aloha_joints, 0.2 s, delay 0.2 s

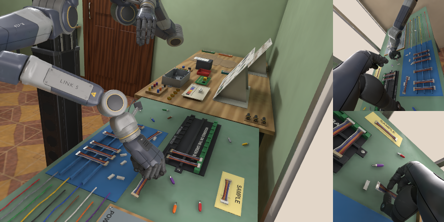R joints 78 77 -118 103 37 -39 54, 466 -325 22, 0 0 -100, 100 -2 0, 2, tips 18 34 106, 18 58 108, 7 45 63, -11 43 56, -22 42 51. L joints 47 75 -43 144 96 -84 27, 248 39 319, 10 -24 -97, -37 89 -26, 96, tips 15 12 123, 21 -106 124, 4 -106 125, -13 -107 122, -28 -104 102. Torso joints 582. Base. Camera 633 -815 490, -25 87 -44, 94 33 12
[0.813, 1.310, -0.743, 2.513, 1.670, -1.457, 0.473, 1.00, 0.015, 0.012, 0.123, 0.021, -0.106, 0.124, 0.004, -0.106, 0.125, -0.013, -0.107, 0.122, -0.028, -0.104, 0.102, 1.354, 1.347, -2.065, 1.789, 0.651, -0.674, 0.949, 0.02, 0.018, 0.034, 0.106, 0.018, 0.058, 0.108, 0.007, 0.045, 0.063, -0.011, 0.043, 0.056, -0.022, 0.042, 0.051, 0.582, 0.000, 0.000, 0.000]

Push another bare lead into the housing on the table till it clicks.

[0.813, 1.309, -0.743, 2.512, 1.670, -1.458, 0.472, 1.00, 0.015, 0.012, 0.123, 0.021, -0.106, 0.124, 0.004, -0.106, 0.125, -0.013, -0.107, 0.122, -0.028, -0.104, 0.102, 1.358, 1.274, -2.090, 1.737, 0.581, -0.652, 0.950, 0.00, 0.018, 0.038, 0.105, 0.019, 0.052, 0.105, 0.007, 0.045, 0.064, -0.011, 0.043, 0.056, -0.021, 0.042, 0.051, 0.582, 0.000, 0.000, 0.000]
